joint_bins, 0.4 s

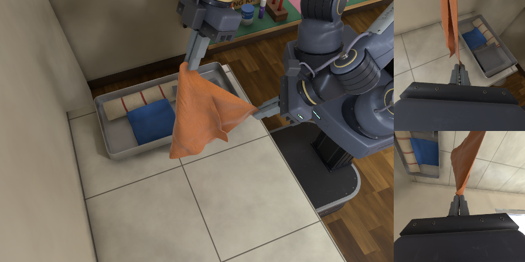R joints -29 46 25 38 -41 87 22, 587 48 434, 40 16 -90, -29 96 4, 2. L joints -93 39 -100 125 -108 -41 -83, 444 108 268, 60 -33 -73, -49 -87 -2, 2. Torso joints 515. Base. Camera 730 455 874, -18 -50 -85, -93 36 -1

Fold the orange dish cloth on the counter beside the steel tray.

135 125 129 133 144 119 170 0 133 125 109 111 87 92 139 1 128 128 128 128
